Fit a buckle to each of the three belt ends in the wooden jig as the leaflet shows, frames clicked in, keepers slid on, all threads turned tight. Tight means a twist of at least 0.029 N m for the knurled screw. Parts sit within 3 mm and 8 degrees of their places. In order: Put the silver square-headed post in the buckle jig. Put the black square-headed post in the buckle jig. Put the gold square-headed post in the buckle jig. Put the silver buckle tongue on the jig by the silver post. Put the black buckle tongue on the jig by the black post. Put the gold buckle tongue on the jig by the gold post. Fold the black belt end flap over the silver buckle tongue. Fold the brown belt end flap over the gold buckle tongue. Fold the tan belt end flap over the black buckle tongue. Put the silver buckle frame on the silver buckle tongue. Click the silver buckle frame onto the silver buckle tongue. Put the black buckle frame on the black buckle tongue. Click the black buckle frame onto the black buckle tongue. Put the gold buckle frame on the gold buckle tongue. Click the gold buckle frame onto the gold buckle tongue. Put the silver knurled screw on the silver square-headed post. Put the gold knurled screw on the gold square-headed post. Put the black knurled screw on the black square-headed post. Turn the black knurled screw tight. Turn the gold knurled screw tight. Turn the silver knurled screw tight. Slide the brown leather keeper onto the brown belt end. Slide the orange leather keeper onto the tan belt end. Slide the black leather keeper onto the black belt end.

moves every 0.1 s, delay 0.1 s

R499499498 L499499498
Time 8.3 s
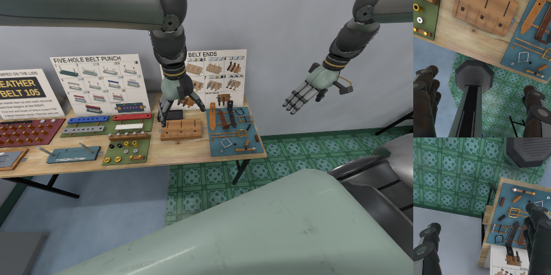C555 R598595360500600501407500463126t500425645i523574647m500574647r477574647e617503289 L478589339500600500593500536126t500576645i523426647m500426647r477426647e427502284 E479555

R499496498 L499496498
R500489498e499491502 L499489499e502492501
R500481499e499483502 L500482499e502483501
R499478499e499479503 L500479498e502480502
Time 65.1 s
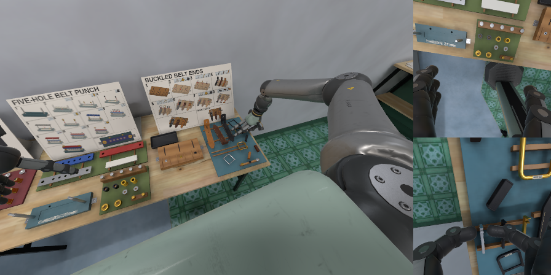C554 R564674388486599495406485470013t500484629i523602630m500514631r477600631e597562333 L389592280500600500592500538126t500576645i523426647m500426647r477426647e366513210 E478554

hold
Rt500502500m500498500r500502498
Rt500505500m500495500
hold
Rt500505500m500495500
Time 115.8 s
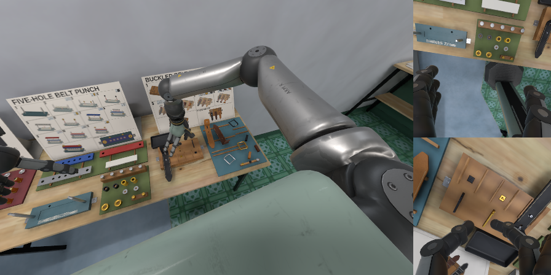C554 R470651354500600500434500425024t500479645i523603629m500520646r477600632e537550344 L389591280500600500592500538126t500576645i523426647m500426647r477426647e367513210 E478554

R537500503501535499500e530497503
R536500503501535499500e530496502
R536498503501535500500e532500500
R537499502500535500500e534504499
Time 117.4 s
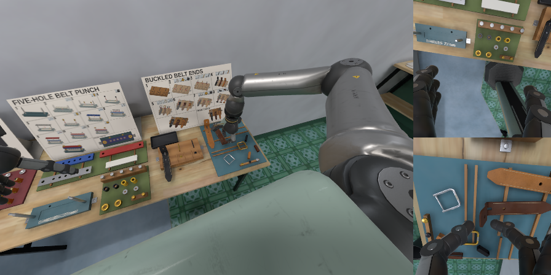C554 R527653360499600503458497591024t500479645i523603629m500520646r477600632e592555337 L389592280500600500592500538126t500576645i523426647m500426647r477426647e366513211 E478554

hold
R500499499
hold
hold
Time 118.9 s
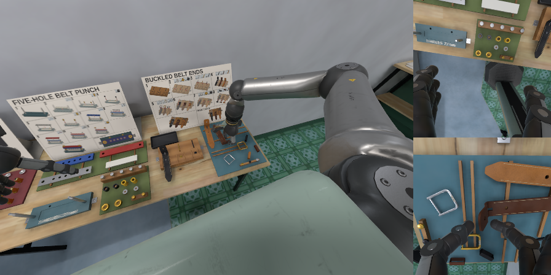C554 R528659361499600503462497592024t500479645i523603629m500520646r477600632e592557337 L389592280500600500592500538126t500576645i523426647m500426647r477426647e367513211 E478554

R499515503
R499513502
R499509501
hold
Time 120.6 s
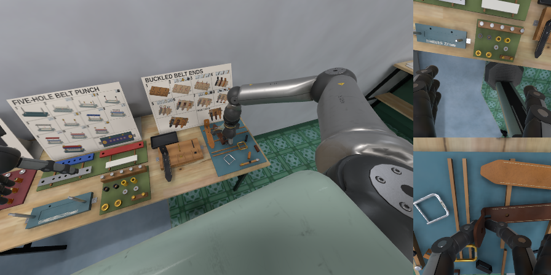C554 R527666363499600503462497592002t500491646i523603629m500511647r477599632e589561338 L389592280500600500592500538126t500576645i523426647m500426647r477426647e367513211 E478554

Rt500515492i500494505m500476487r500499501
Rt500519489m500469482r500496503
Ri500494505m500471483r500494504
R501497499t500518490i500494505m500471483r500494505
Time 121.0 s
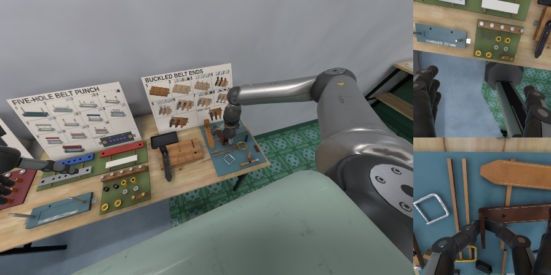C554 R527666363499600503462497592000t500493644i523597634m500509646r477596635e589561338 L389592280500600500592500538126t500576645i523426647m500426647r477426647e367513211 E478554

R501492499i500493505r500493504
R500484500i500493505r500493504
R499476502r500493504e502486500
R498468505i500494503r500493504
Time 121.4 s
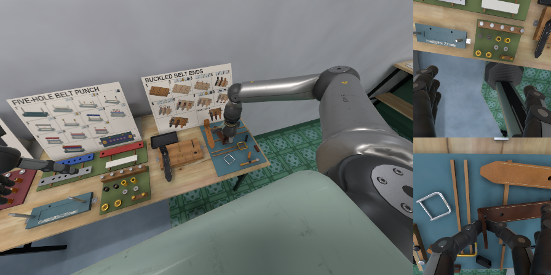C554 R527661363499600503462497592000t500494644i523590639m500509646r477587640e590559337 L389592280500600500592500538126t500576645i523426647m500426647r477426647e367513210 E478554

R497462509r500493504
R496460509500499500500e497479502 Le500499501
R496460504500497500500i500494503r500496502e496469501
R491464498500489500500e490465502
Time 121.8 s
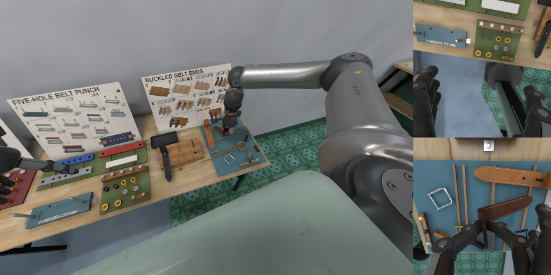C554 R526645367499600503461496592000t500494644i523585642m500509646r477581644e590551337 L389592280500600500592500538126t500576645i523426647m500426647r477426647e367513210 E478554

R483472494500477499500i500494503r500498501e482466504
R478483493499469498500e474475507
R476492492499466498500e473487508
R475497493499466499500e476493507
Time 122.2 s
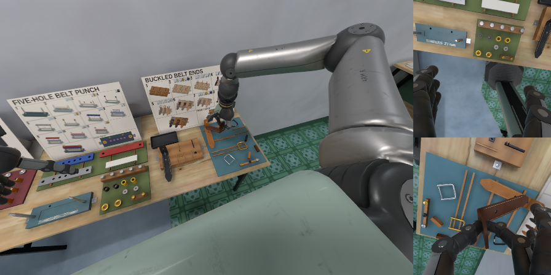C554 R518635365499600502430498572000t500494644i523579645m500509646r477579645e584537339 L389592280500600500592500538126t500576645i523426647m500426647r477426647e367513211 E478554

R475499493499466500500e477493506
R476499492499465500500
R476499492500465500500
R476500492500466500500
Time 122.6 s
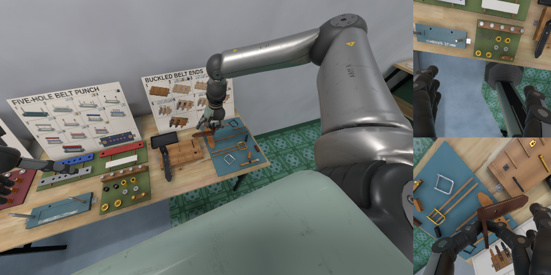C554 R507635361499600501404499527000t500494644i523578645m500509646r477578645e574534341 L389592280500600500592500538126t500576645i523426647m500426647r477426647e367513210 E478554

R475500492499466499500
R476499493499466499500e472494503
R476499493499466500500e475496502
R476499492499465501500t500517491i500499500m500470482r500499500e477500502
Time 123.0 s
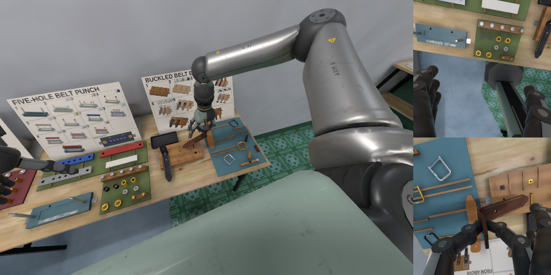C554 R496635358500600500403500476000t500494644i523578645m500509646r477578645e563533343 L389592280500600500592500538126t500576645i523426647m500426647r477426647e367513210 E478554

R477500492499465501500e476499501
R477499493500466501500e474495499
R476499492500466501500
R475499492499466501500
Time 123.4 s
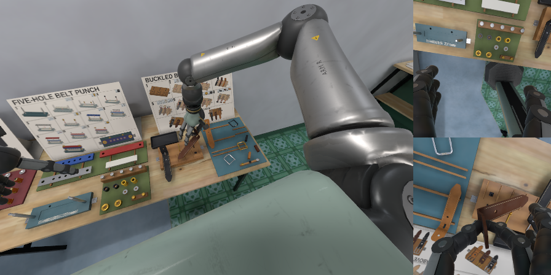C554 R485635355500600499428499430000t500494644i523577645m500509646r477577645e552531343 L389592280500600500592500538126t500576645i523426647m500426647r477426647e367513210 E478554

R476499493499466501500
R477499493499466501500
R477499493500466501500
R477500493500466501500e472493493
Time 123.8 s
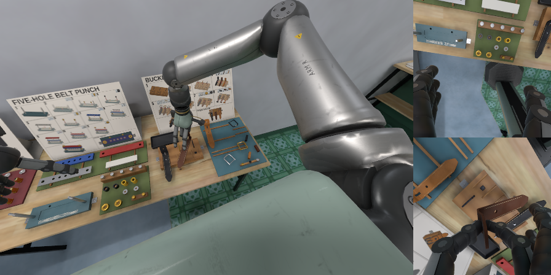C554 R474635352500600498472498404000t500494644i523577645m500509646r477577645e541529342 L389592280500600500592500538126t500576645i523426647m500426647r477426647e367513210 E478554

R477501492499465502500
R479506493499469502500
R483516494500476501500
R490525496500484501500
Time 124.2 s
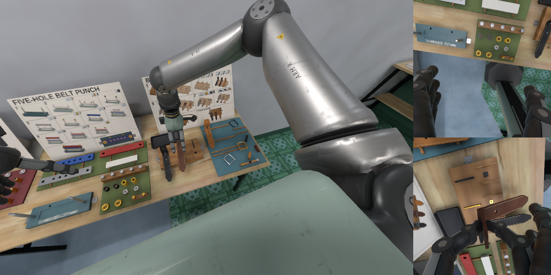C554 R464637349499600497520497402000t500494644i523577645m500509646r477577645e531527339 L389592280500600500592500538126t500576645i523426647m500426647r477426647e367513211 E478554

R497529498
R501529500
R502526499500500500500
R501520499
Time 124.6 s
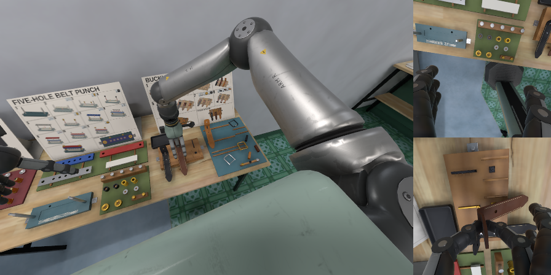C554 R462650349499600496530497405000t500494644i523577645m500509646r477577645e525535339 L389592280500600500592500538126t500576645i523426647m500426647r477426647e367513211 E478554

R501516499
R501510499
R502504499
hold
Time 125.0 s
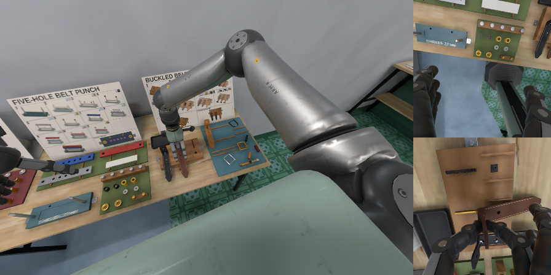C554 R462656348499600496530497405000t500494644i523577645m500509646r477577645e523540339 L389592280500600500592500538126t500576645i523426647m500426647r477426647e367513210 E478554

hold
hold
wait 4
R502500501500499501500
R502501503500498502500
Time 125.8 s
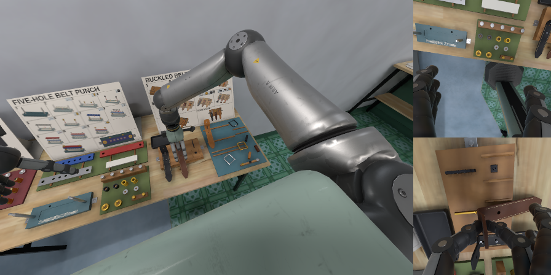C554 R462656348499600496530497405000t500494644i523577645m500509646r477577645e523540339 L389592280500600500592500538126t500576645i523426647m500426647r477426647e367513211 E478554

R502502503
R501502501
R500503500t500516492m500469481
R500503500
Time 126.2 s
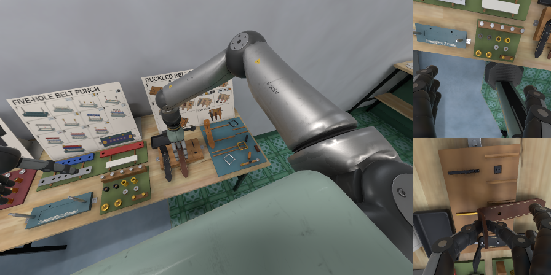C554 R462657350498600496532497405000t500494644i523577645m500509646r477577645e524541340 L389592280500600500592500538126t500576645i523426647m500426647r477426647e367513210 E478554

R501504500e500508501
R501505500e502511502
R501505501e500512501
R501505500e498511500
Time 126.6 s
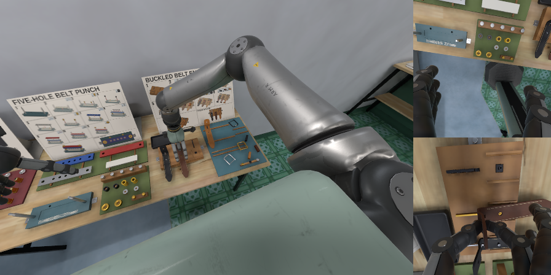C554 R462659350498600496532497405000t500494644i523577645m500509646r477577645e524544340 L389592280500600500592500538126t500576645i523426647m500426647r477426647e367513211 E478554

R501505500e498508500
R501504500
R501502499
hold
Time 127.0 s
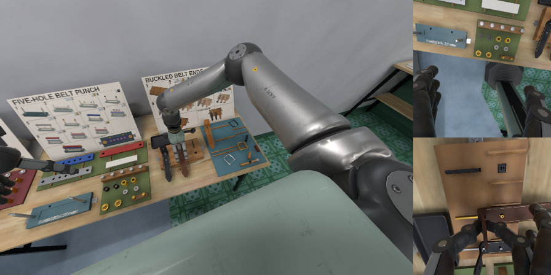C554 R462662350498600496532497405000t500494644i523577645m500509646r477577645e524547341 L389592280500600500592500538126t500576645i523426647m500426647r477426647e367513210 E478554

hold
hold
Rt500509496m500483492
Rt500501500m500499500
Rt500499500m500501500
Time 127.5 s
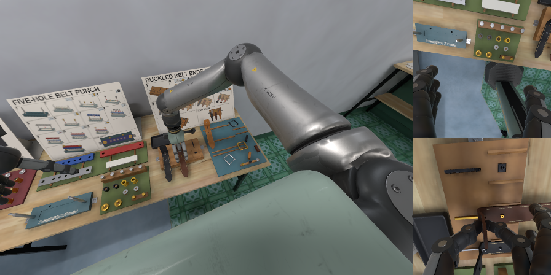C554 R462662350498600496532497405000t500493644i523577645m500509646r477577645e524547341 L389592280500600500592500538126t500576645i523426647m500426647r477426647e367513211 E478554

hold
Rt500499499m500500499
Rt500498499i500502499m500500499r500502499
Rt500494500i500503499m500504499r500503499
Rt500488501i500514493m500507500r500513493
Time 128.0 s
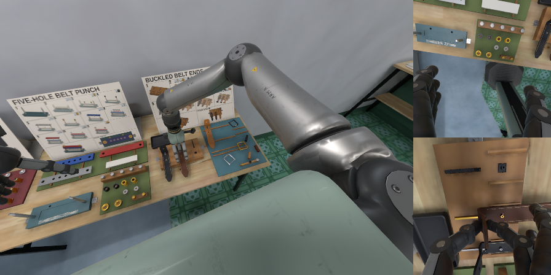C554 R462662350498600496532497405003t500491644i523578645m500512646r477578645e524547341 L389592280500600500592500538126t500576645i523426647m500426647r477426647e367513211 E478554

Rt500491501i500517491r500516491
Ri500516490m500503501r500516490
Ri500511492r500513491
Rr500509493
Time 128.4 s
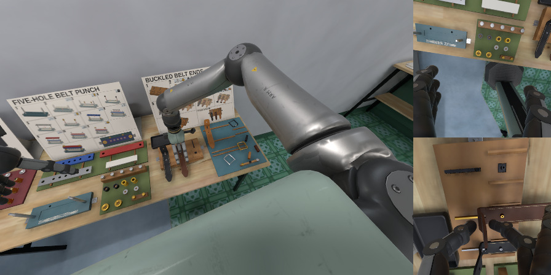C554 R462662350498600496532497405018t500482645i523596635m500518646r477594636e524547341 L389592280500600500592500538126t500576645i523426647m500426647r477426647e367513211 E478554

Ri500508493r500506495
hold
Ri500504496r500502498
Ri500504497
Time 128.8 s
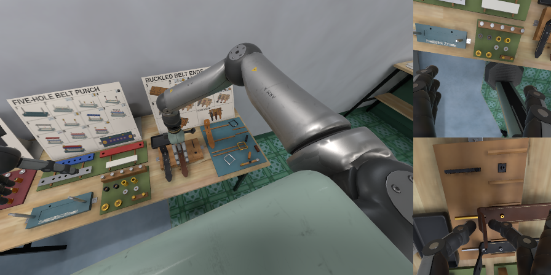C554 R462662350498600496532497405018t500482645i523600632m500517647r477602630e524547341 L389592280500600500592500538126t500576645i523426647m500426647r477426647e367513211 E478554

hold
R501498502t500497500m500503500
R499497506
R498494510
R497490512m500501500
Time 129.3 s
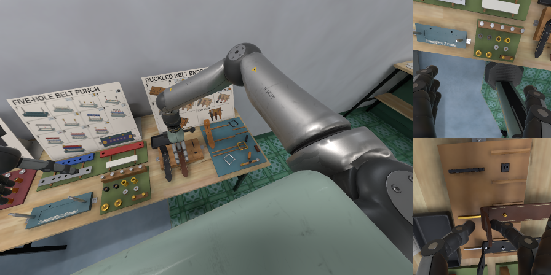C554 R461661352498600496532497405022t500480645i523601630m500520647r477602629e524547340 L389592280500600500592500538126t500576645i523426647m500426647r477426647e367513211 E478554

R498484512
R498478511
R503476512
R510480514500501500500
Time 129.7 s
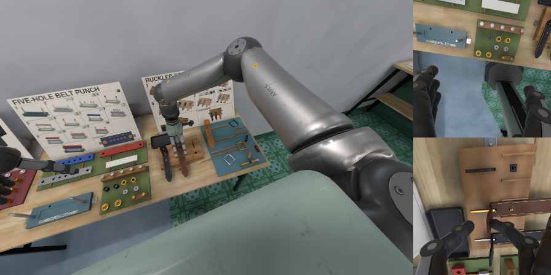C554 R460654357498600496532497405024t500479645i523602630m500520647r477602629e523544340 L389592280500600500592500538126t500576645i523426647m500426647r477426647e367513210 E478554

R520487520500502500500
R529493529500502499500
R535497535500503499500e518506506
R537499536500503499500
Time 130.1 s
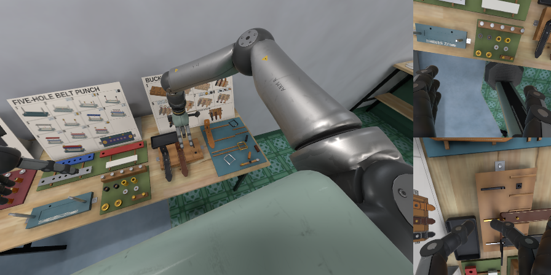C554 R469649368499600497529497404024t500479645i523602630m500520647r477602629e529540341 L389592280500600500592500538126t500576645i523426647m500426647r477426647e367513211 E478554

R537499536500502499500e516510505
R536499536500502499500e513510504
R537500536500503499500e509511503
R536500536501503499500e507513503
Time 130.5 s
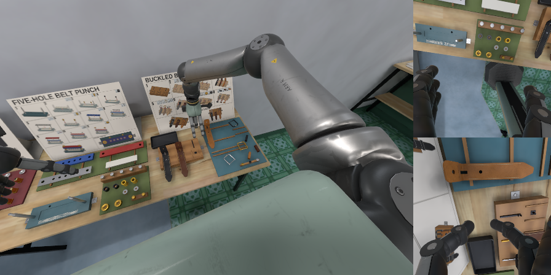C554 R485649384500600496526496403024t500479645i523602630m500520647r477602629e537543344 L389592280500600500592500538126t500576645i523426647m500426647r477426647e367513210 E478554

R533502534501503500500e503515502
R529507529e497517501
R522511521501501499500e492520499
R513515511501501499500
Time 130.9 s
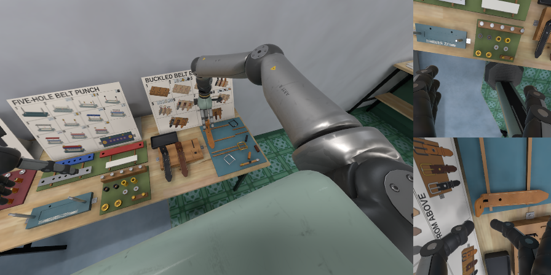C554 R498651399500600497522497403024t500479645i523602630m500520647r477602629e539549344 L389592280500600500592500538126t500576645i523426647m500426647r477426647e367513210 E478554

R505513503
hold
hold
hold
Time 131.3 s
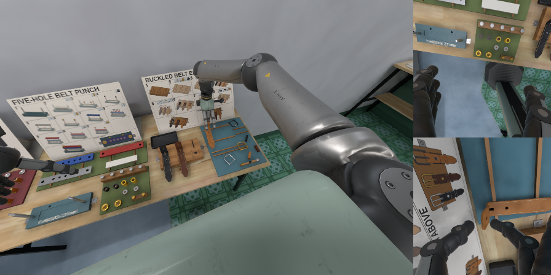C554 R500656400501600497521497402024t500479645i523602630m500520647r477602629e538554344 L389592280500600500592500538126t500576645i523426647m500426647r477426647e367513210 E478554

hold
hold
R502506497
R502513495
R502517493
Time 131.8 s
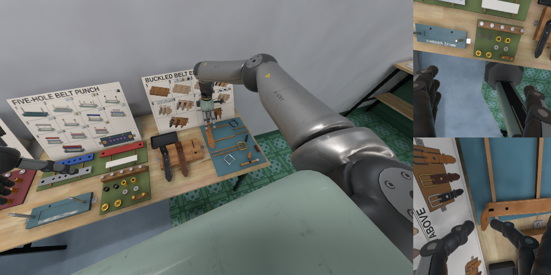C554 R500658400501600497521497402024t500479645i523602630m500520647r477602629e538555344 L389592280500600500592500538126t500576645i523426647m500426647r477426647e367513210 E478554

R501515493
R501514494
R501511495
R501506497
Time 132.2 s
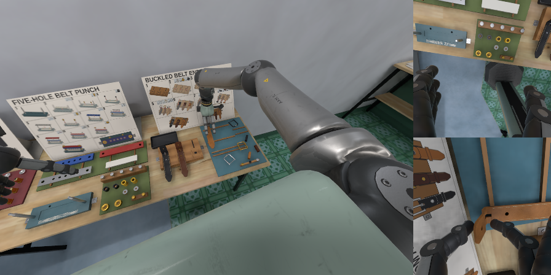C554 R500664398501600497521497402024t500479645i523602630m500520647r477602629e538559344 L389592280500600500592500538126t500576645i523426647m500426647r477426647e367513210 E478554

R502502498499500500500
hold
hold
Rt500502500i500501499m500498500
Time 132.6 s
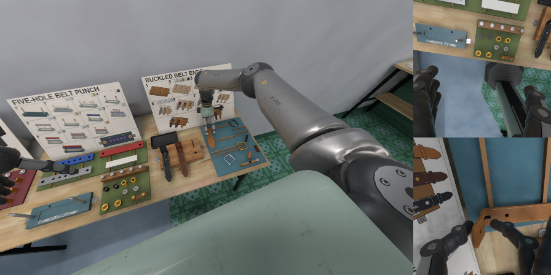C554 R500666398501600496521496402024t500479645i523602630m500520647r477602629e537560344 L389592280500600500592500538126t500576645i523426647m500426647r477426647e367513210 E478554

Rt500505500m500494500
hold
Rt500505500m500494500
Rt500505500m500494500
Rt500505500m500494500
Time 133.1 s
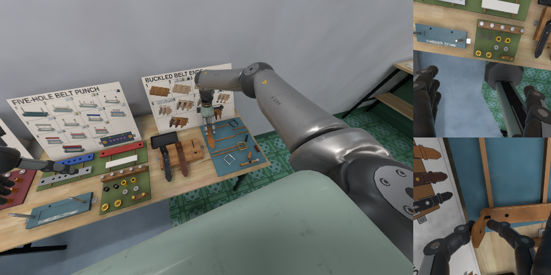C554 R500666398501600496521496402013t500484645i523601631m500514647r477602629e537560344 L389592280500600500592500538126t500576645i523426647m500426647r477426647e367513210 E478554

Rt500505500m500494500
Rt500505500m500494500
Rt500505500m500494500
Rt500503499m500493497
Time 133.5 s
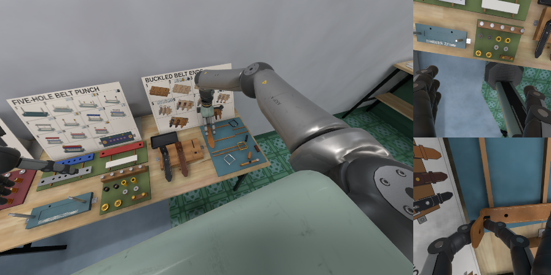C554 R500666398501600496521496402003t500488645i523601631m500509648r477602629e537560344 L389592280500600500592500538126t500576645i523426647m500426647r477426647e367513210 E478554

Rt500510495i500499501m500482490r500496504
Rt500518490i500496503m500472482r500494505
R501499498t500520489i500493506m500471481r500494505
R501495498i500493506m500471482r500494505
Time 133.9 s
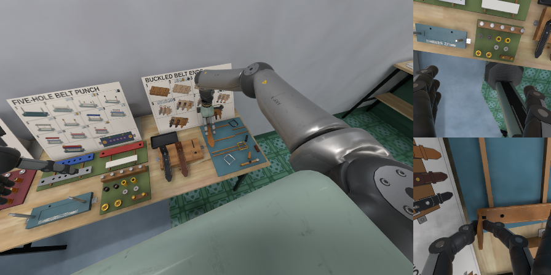C554 R500666398501600496521496402000t500490644i523598633m500506646r477599633e537560344 L389592280500600500592500538126t500576645i523426647m500426647r477426647e367513210 E478554

R501489499i500494505r500494505
R502480497i500494504r500493505
R502472495
R504464491
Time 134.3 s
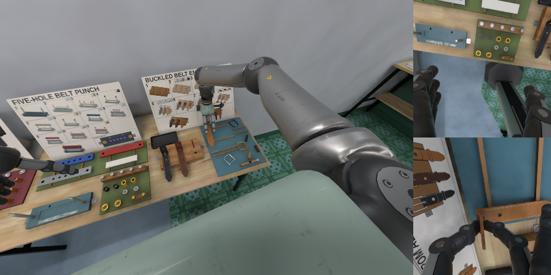C554 R500660397501600497521497402000t500491644i523590639m500506646r477591638e540557344 L389592280500600500592500538126t500576645i523426647m500426647r477426647e367513210 E478554

R504461487i500496502r500495503
R500462485i500495503r500495503
R495468483500499500500i500494503r500495503
R488477473499498500500i500495503r500496502
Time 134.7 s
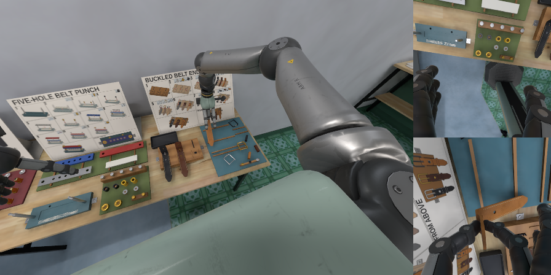C554 R500644392500600497522497402000t500491644i523586641m500506646r477586642e548546345 L389592280500600500592500538126t500576645i523426647m500426647r477426647e367513210 E478554

R482487461499498500500
R479494455499497500500i500496502r500497501
R479497454499497500500i500498501r500497501
R479499455499497500500
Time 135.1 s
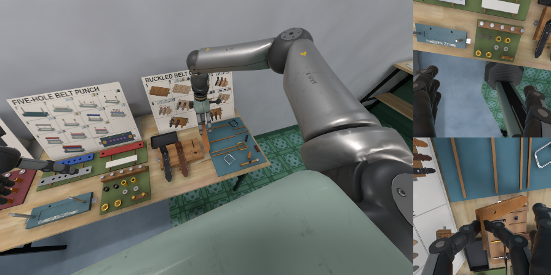C554 R492639375501600496525496403000t500491644i523581644m500506646r477582643e552541345 L389592280500600500592500538126t500576645i523426647m500426647r477426647e367513210 E478554

R480501456499497500500i500499500r500496502
R482505461499497501500e491501500
R485510468
R492519481499499500500i500498501
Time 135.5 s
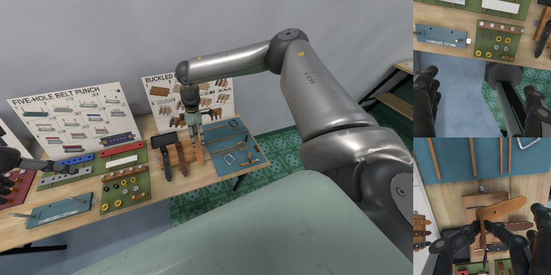C554 R483641358500600496529496404000t500491643i523580644m500506646r477578645e550541345 L389592280500600500592500538126t500576645i523426647m500426647r477426647e367513211 E478554

R498526493
R501526499
R502523499
R502518500
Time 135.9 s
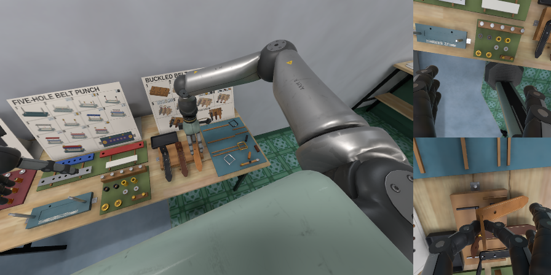C554 R482651355501600495530495405000t500491643i523578645m500506646r477578645e547547345 L389592280500600500592500538126t500576645i523426647m500426647r477426647e367513210 E478554

R502513499
R501506499
hold
hold
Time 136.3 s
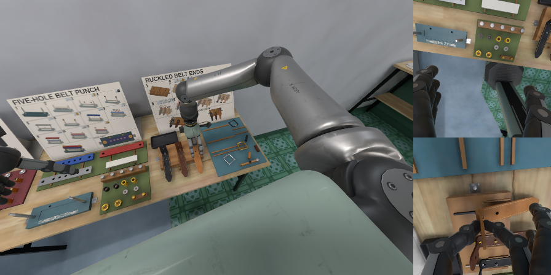C554 R482656355501600495530495405000t500491643i523578645m500506646r477577645e546551345 L389592280500600500592500538126t500576645i523426647m500426647r477426647e367513210 E478554

R501502501500500501500
R501505503500499502500
R501505502
R501504501
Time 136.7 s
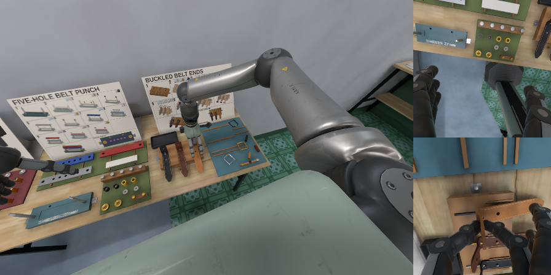C554 R482658356499600495531495405000t500491643i523578645m500506646r477577645e546552345 L389592280500600500592500538126t500576645i523426647m500426647r477426647e367513210 E478554

R501504500
R501505500
R501505500
R501506500
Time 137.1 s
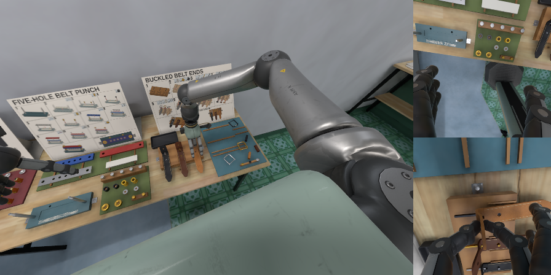C554 R482660356499600495531495405000t500491643i523578645m500506646r477577645e546553345 L389592280500600500592500538126t500576645i523426647m500426647r477426647e367513210 E478554

R501505500
R501504500
hold
R501500499
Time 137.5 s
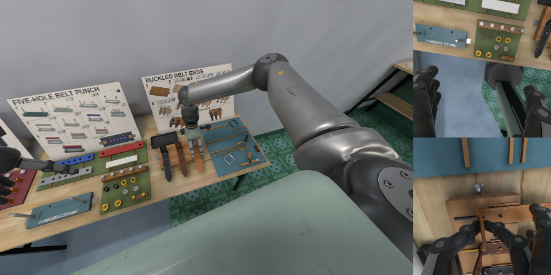C554 R481662356499600495531495405000t500491643i523578645m500506646r477577645e545555345 L389592280500600500592500538126t500576645i523426647m500426647r477426647e367513210 E478554

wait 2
Rt500509496m500484492
Rt500499500m500499500
Rm500501500
Rt500499500
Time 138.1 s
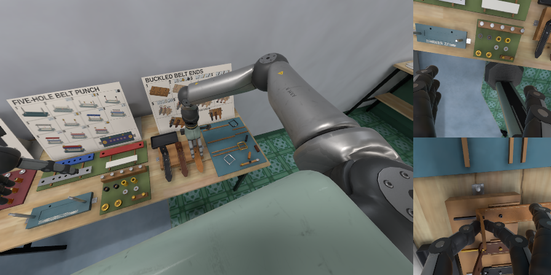C554 R481662356499600495531495405000t500491644i523578645m500507647r477577645e545555345 L389592280500600500592500538126t500576645i523426647m500426647r477426647e367513210 E478554

Rm500500499
Rt500499499m500500499
Rt500495500i500502499m500504499r500502499
Rt500490500i500513493m500509499r500513493
Rt500491501i500516491m500509500r500516491
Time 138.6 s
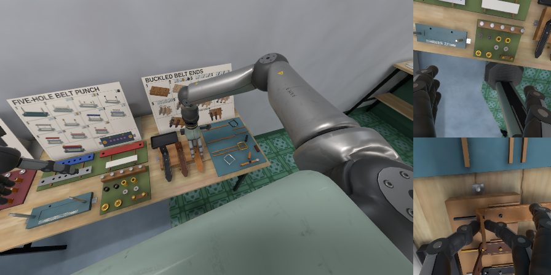C554 R481662356499600495531495405005t500487644i523578645m500510646r477578645e545555345 L389592280500600500592500538126t500576645i523426647m500426647r477426647e367513210 E478554

Rt500495501i500516491m500506501r500516491
Rt500499501i500512491m500502501r500513491
Ri500509493r500510492
Ri500507494r500507494
